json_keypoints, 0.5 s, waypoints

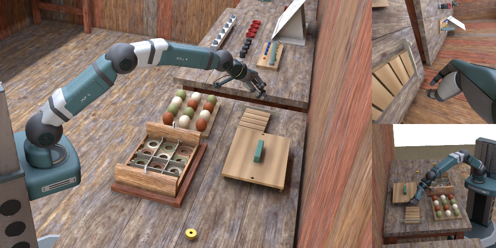R 834 -175 123, 40 -61 -68, 84 54 0, 4, tips 15 33 124, 15 61 126, 6 44 74. Base. Camera -189 -1157 858, 48 69 -54, 84 -54 6
{"arm": {"points": [786.7, -101.6, 205.6, 824.0, -181.6, 123.4, 844.6, -168.3, 123.5], "thumb": [14.8, 32.8, 124.4], "index": [15.4, 60.7, 125.6], "middle": [6.2, 43.9, 74.0]}, "base": [0.0, 0.0, 0.000]}

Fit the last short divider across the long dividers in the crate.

{"arm": {"points": [822.2, -46.9, 156.7, 865.6, -123.8, 74.5, 885.0, -109.0, 74.6], "thumb": [14.8, 32.9, 124.3], "index": [14.7, 60.4, 125.4], "middle": [6.2, 43.9, 73.3]}}
